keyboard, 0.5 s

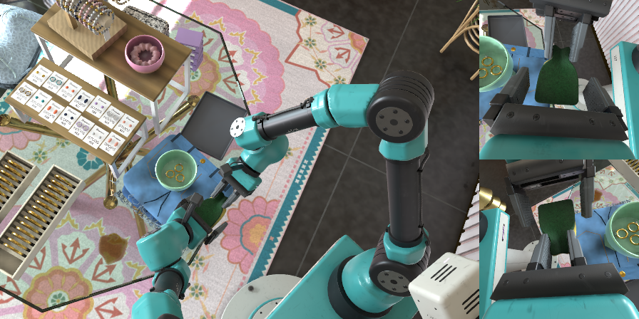R 71 1236 373, -56 57 -60, -72 1 69, 29. L 32 1241 331, 58 57 58, 70 0 -71, 94. Camera 1482, 9 93 36, 100 -9 0

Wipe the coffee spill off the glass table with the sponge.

R> x3 L> x45
